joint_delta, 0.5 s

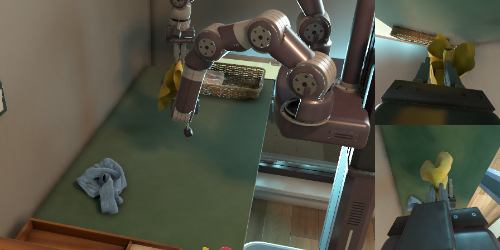R joints -3 22 31 78 0 48 75, 499 -165 1065, 1 0 -100, -95 -31 -1, 10. L joints -16 54 46 66 -69 -65 14, 460 -124 927, 16 -93 -34, 98 18 0, 36. Torso joints 804. Base. Camera 127 1312 1744, 19 -83 -53, -97 -24 2

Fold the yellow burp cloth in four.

R500500500500500500500496 L502505496495497499503471 B500500500
